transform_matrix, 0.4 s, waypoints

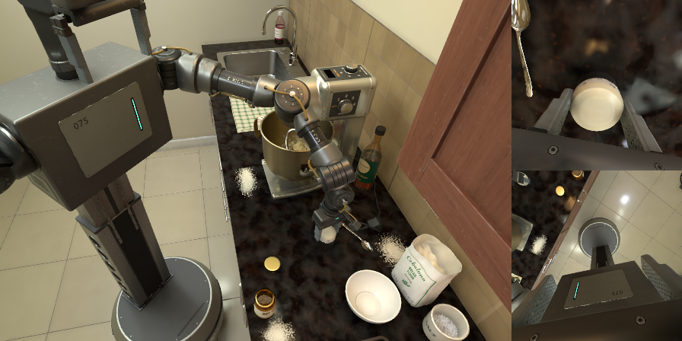R 312 -40 701, 0 0 -100, 0 -100 0, 110. L 629 314 49, 0 0 -100, -52 -86 0, 61. Camera 780 -326 933, -40 59 -70, 83 56 0
right matrix: 1.000 0.001 0.001 0.312 0.001 -1.000 0.000 -0.040 0.001 0.000 -1.000 0.701; gripper: 0.110
left matrix: 0.856 -0.517 0.001 0.629 -0.517 -0.856 0.005 0.314 -0.002 -0.004 -1.000 0.049; gripper: 0.061

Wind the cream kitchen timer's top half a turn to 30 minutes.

right matrix: 1.000 0.000 0.000 0.314 0.000 -1.000 0.000 -0.039 0.000 0.000 -1.000 0.701
left matrix: 0.143 -0.990 -0.006 0.629 -0.990 -0.143 0.000 0.314 0.000 0.006 -1.000 0.044; gripper: 0.048
